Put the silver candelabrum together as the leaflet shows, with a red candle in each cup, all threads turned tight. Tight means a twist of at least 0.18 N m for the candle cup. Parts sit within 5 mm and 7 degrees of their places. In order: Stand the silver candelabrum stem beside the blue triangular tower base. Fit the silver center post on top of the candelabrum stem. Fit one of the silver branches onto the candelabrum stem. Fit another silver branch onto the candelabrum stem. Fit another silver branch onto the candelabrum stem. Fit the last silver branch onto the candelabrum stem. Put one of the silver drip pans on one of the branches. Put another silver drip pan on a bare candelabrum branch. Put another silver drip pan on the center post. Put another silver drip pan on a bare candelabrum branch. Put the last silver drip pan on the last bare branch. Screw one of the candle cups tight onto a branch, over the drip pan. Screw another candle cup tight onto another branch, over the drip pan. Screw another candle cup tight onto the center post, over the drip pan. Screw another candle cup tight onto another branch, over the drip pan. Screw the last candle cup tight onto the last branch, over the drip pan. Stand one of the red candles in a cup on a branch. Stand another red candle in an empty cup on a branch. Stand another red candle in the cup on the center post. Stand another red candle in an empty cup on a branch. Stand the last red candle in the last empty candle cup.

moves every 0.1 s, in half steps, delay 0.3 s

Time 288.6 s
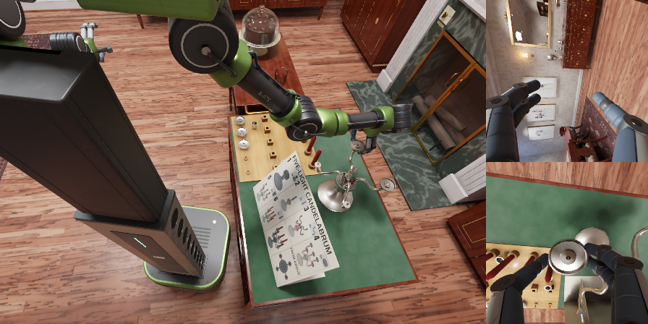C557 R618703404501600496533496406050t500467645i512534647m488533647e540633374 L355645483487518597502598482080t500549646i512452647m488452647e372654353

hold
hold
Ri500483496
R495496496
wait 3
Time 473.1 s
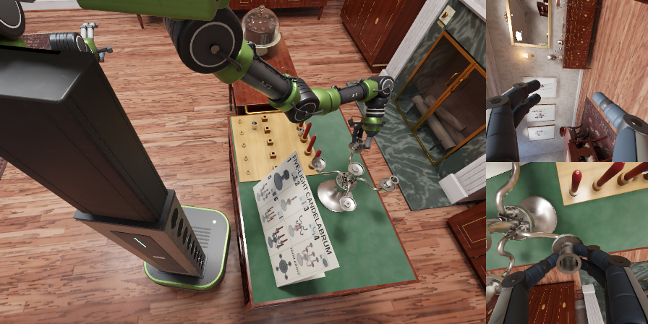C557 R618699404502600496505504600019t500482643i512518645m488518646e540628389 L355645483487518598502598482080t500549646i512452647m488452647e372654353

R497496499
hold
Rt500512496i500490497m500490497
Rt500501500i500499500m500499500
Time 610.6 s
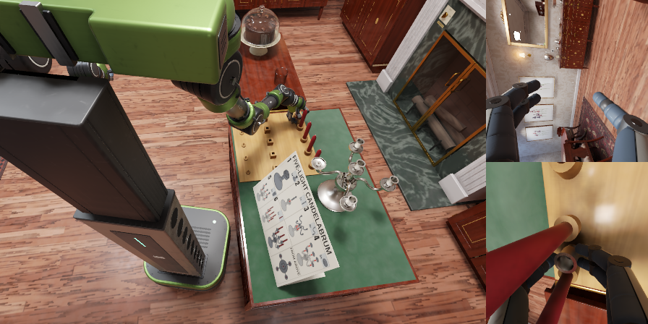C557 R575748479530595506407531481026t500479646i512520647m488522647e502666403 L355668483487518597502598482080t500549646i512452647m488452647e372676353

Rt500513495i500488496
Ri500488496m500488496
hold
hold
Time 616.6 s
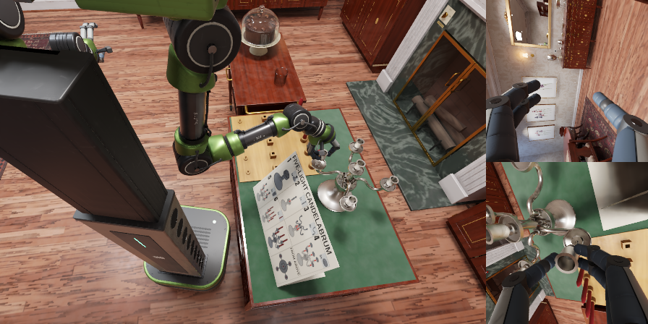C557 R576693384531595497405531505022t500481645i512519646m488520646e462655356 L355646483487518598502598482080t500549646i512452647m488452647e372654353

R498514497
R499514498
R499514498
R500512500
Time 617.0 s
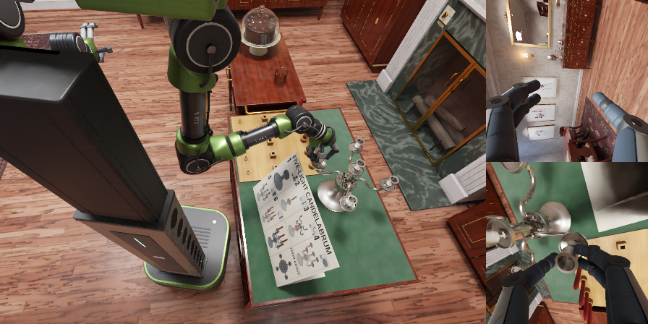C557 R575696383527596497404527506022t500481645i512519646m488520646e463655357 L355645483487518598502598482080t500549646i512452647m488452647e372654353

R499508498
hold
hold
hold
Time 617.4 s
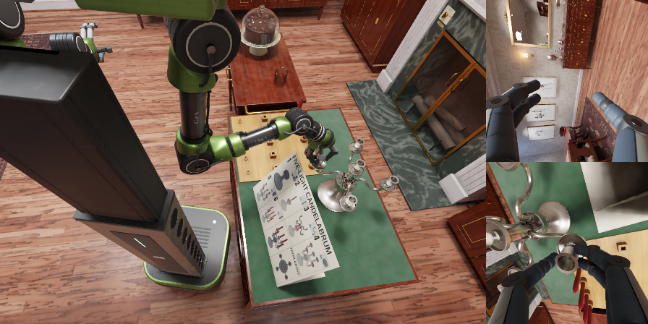C557 R575698383527596497404527506022t500480645i512519646m488520646e463655357 L355646483487518598502598482080t500549646i512452647m488452647e372654353

R499502498501526502500
R500502500503554501500
R500500500502574499500
R503500501502584499500
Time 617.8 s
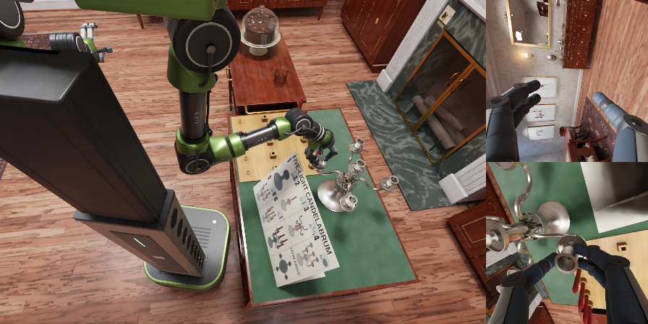C557 R575699383526596496404527509022t500480645i512518646m488520646e463655357 L355646483487518598502598482080t500549646i512452647m488452647e372654353

R503500501502586499500
R503500501503586498500
R502500499503586498500
R502500499502588499500
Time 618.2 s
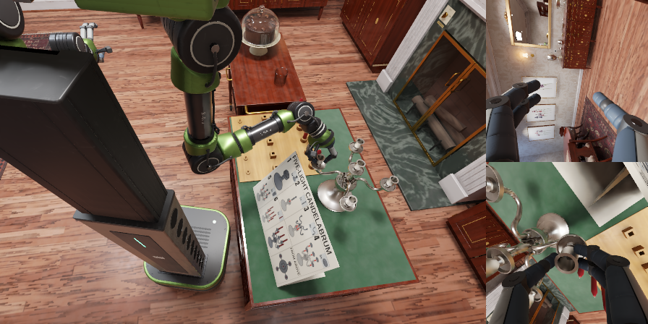C557 R575699383523597487417526549022t500481645i512518646m488520646e472656359 L355646483487518598502598482080t500549646i512452647m488452647e372654353

R502500499502588499500
R503500501502582499500t500509497i500491497m500492497
R502500499500560500500t500503499i500497499m500497499
Rt500499500i500501500m500501500
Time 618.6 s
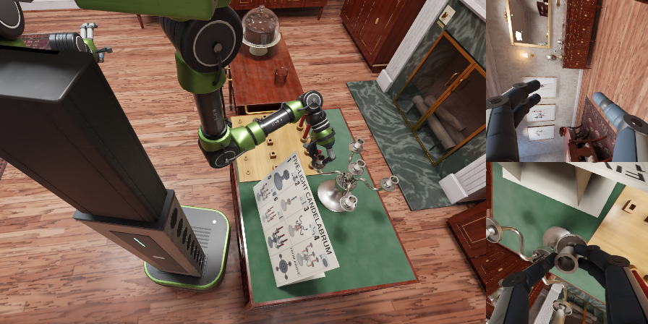C557 R575699383515597479450526583022t500480645i512518646m488520646e484656366 L354646483487518598502598482080t500549646i512452647m488452647e372654353

Rt500498500i500502500m500502500
Rt500497500i500503500m500503500
Rt500496500i500504500m500504500
Rt500490500i500512500m500510500
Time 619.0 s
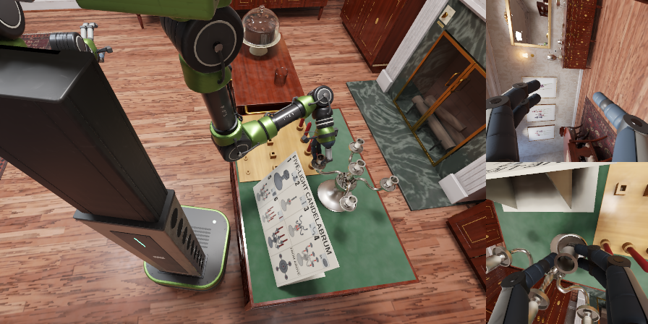C557 R575699383510596476473526593025t500478645i512520646m488521646e491655370 L355646483487518597502598482080t500549646i512452647m488452647e372654353

Ri500510500m500508500
hold
Ri500502500
hold
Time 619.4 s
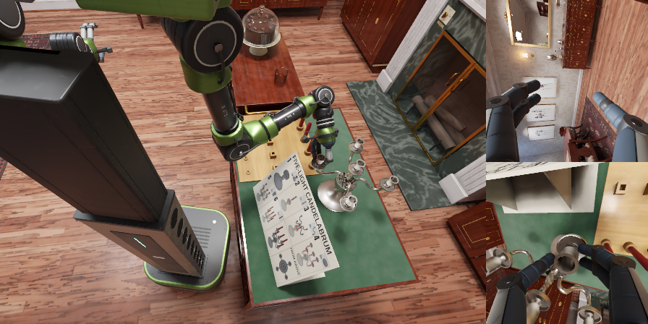C557 R575699383509597476473526593043t500470645i512529646m488529646e491655370 L355645483487518598502598482080t500549646i512452647m488452647e372654353

hold
R499498498504488502500t500502500i500498500m500499500
R499498498507474503500t500506499i500495499m500496500
R499498498509456503500t500502500i500498500m500499500
R498498497511444505500t500498501i500501501m500500501
R498498497513434508500t500497501i500502501
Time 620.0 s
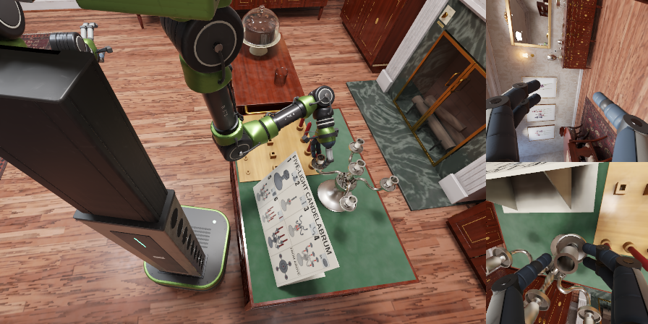C557 R575699383509597477470525592045t500469645i512531646m488531646e490655369 L355646483487518597502598482080t500549646i512452647m488452647e372654353

R498496497511428509500
R501496497511424512500
R501498497511424512500
R502498496508426512500
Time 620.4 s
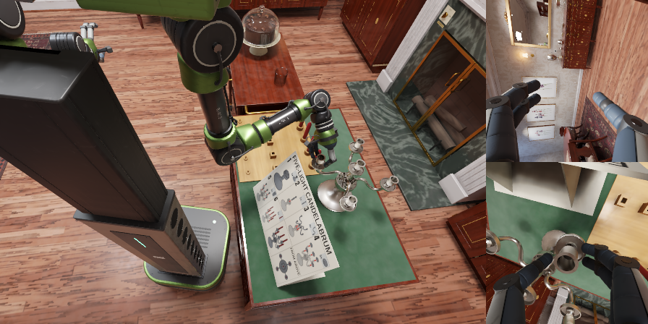C557 R575699383511598486441518579045t500469646i512530647m488530647e482656364 L355646483487518597502598482080t500549646i512452647m488452647e372654353

R502498496507432510500
R502496499504440509500
R502498499503452508500
R502498499502470506500
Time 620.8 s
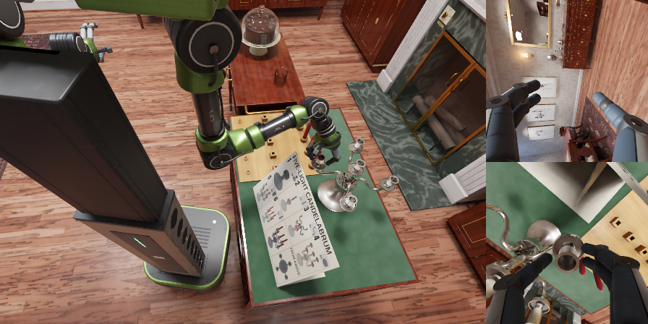C557 R576699383507600496413508548045t500469646i512530647m488530647e477656362 L355645483487518598502598482080t500549646i512452647m488452647e372654353

hold
hold
hold
hold
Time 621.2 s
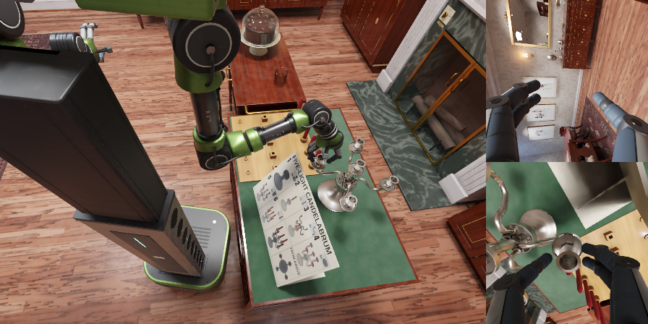C557 R576698383503600498403504524045t500469646i512530647m488530647e476656362 L355645483487518598502598482080t500549646i512452647m488452647e372654353

hold
hold
R496500498
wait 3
R499500498502498499500t500505500i500495500m500495500
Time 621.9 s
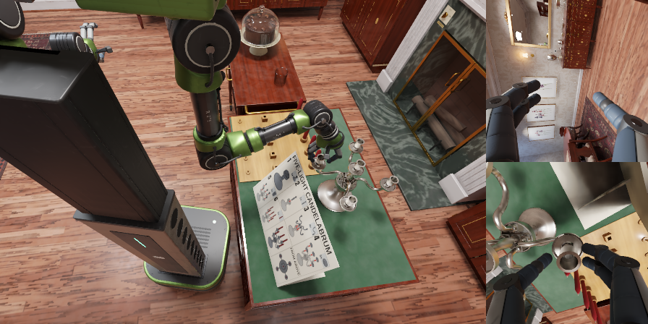C557 R576699383503600499403503523045t500469646i512530647m488530647e476656362 L355645483487518598502598482080t500549646i512452647m488452647e372654353

Ri500494500m500494500
Rt500505500i500494500m500494500
Rt500503499i500497499m500498499
Rt500512497i500491498m500491498
Rt500504499i500497499m500497499
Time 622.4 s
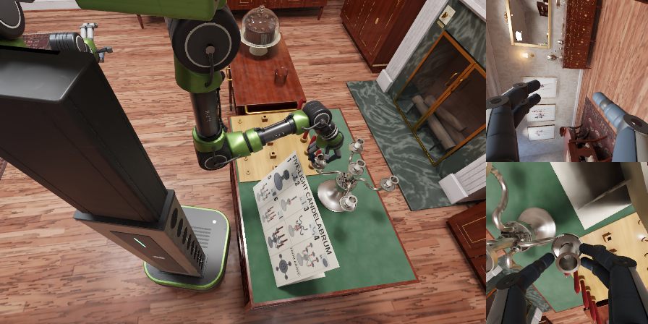C557 R576699383503600499403503523035t500473646i512525647m488525647e476656362 L355645483487518598502598482080t500549646i512452647m488452647e372654353

Rt500509497i500492498m500492498
Rt500499501i500500501m500501501
Rt500502500i500498500m500499500
Rt500505499i500496499m500497499
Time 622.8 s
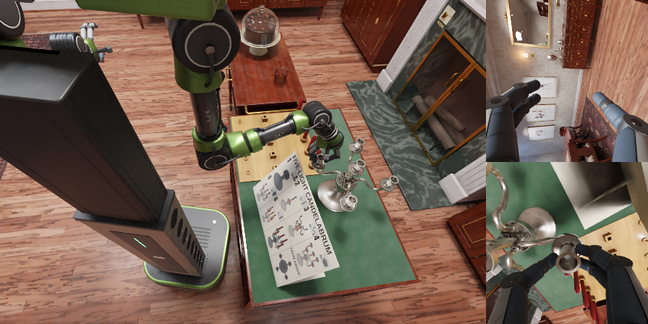C557 R576699383503600499403503523024t500479645i512521646m488520646e476656362 L355645483487518598502598482080t500549646i512452647m488452647e372654353

R499500498500506500500t500514495i500489496m500490497
R499500498502520499500t500521490i500483493m500484494
R498500497502556499500t500520491
R498498497504594499500i500483494m500485495
R498498497504622499500
R498498497503634498500
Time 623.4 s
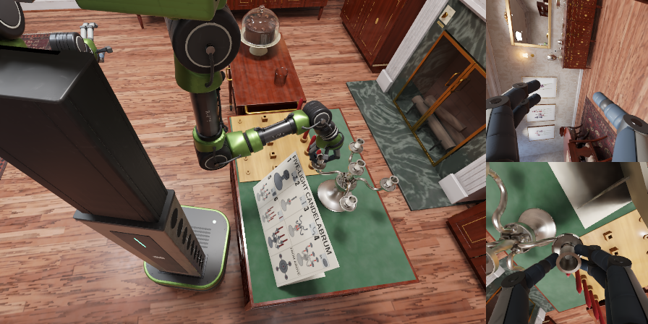C557 R576699383503600500406503534020t500482643i512519645m488518645e477656362 L355645483487518598502598482080t500549646i512452647m488452647e372654353

R498498497502638499500
R498496497502632499500t500514494i500488496m500489496
R498496497500590500500t500505498i500496499m500496499
R499496498500534500500t500499500i500501500m500501500
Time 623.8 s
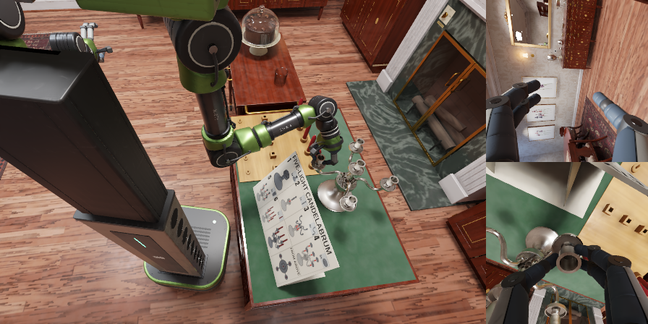C557 R576699383504600500451502587020t500482643i512519645m488518645e486656366 L355645483487518598502598482080t500549646i512452647m488452647e372654353

R499498498498466501500
R499498498497412502500
R497498499496380501500
R497498499496366501500
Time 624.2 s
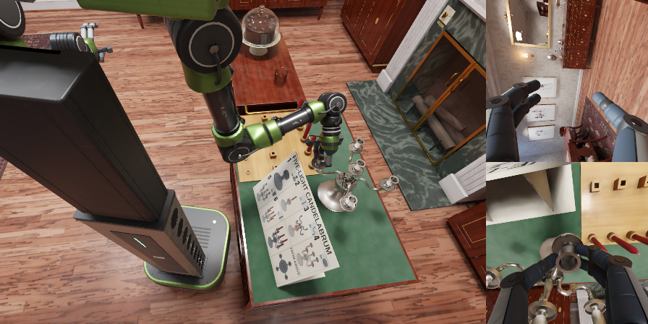C557 R576699383504600499479501598023t500480644i512521646m488519646e491655368 L355646483487518597502598482080t500549646i512452647m488452647e372654353

R498498501494362499500i500499500m500499500
R500498500496370498500t500497502i500498501m500502501
R500498500498412497500t500506499i500495499m500495499
R500498500499466496500t500517494i500487496m500487496
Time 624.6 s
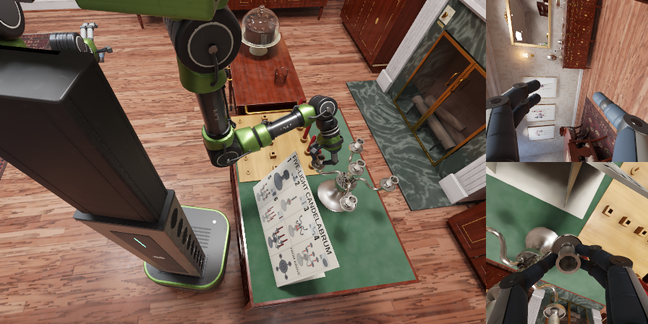C557 R575699383502600499420502560024t500479644i512520646m488520646e481656363 L355645483487518598502598482080t500549646i512452647m488452647e372654353

R499498498502534496500t500525489i500482493m500481493
R499498498503588498500t500521491i500485494m500484494
R498498497504620499500t500520492
R499496496503634498500t500518493i500487495m500486495
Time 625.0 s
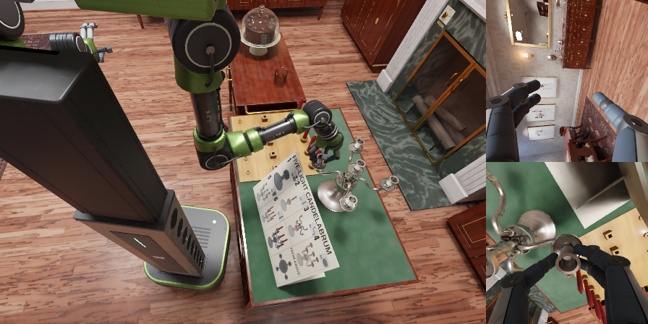C557 R576699383503600499406503534020t500481644i512517646m488518646e477656362 L355645483487518598502598482080t500549646i512452647m488452647e372654353

R499496496503640498500t500516494i500488496m500487496
R498496497503632498500t500512496i500491497m500490497
R498496497502590499500t500504499i500497499m500496499
R499498496498534501500t500499500i500501500m500501500
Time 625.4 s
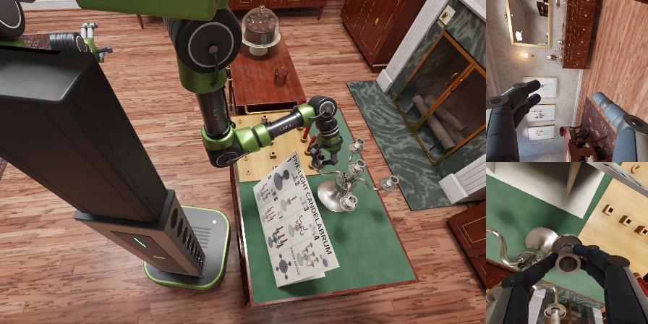C557 R575699383503600500451502587020t500481644i512517645m488518646e486656366 L355645483487518598502598482080t500549646i512452647m488452647e372654353

R501498497497466502500t500499500i500501500
R500498500497412502500
R500498500496380501500
R497498499496366501500
